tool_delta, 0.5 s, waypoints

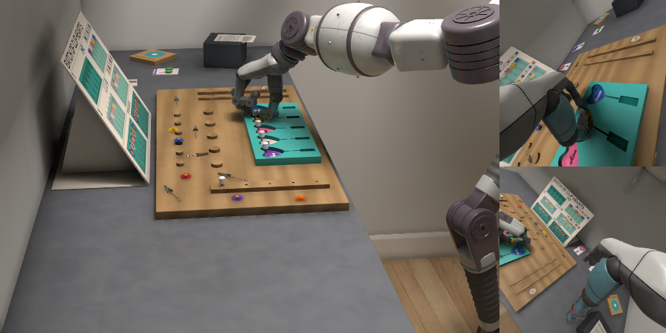R -13 413 2168, 0 100 0, -88 0 -47, 119, tips 21 -14 152, 30 130 154, 6 130 155. L 6 661 1825, -13 99 -7, 82 7 -57, 12, tips 24 -35 133, 27 -81 135, 9 -54 90. Camera 696, 0 40 92, 100 0 0

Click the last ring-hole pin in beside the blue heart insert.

R500500500 L498499492500500500497t500497499i499503499m500500502
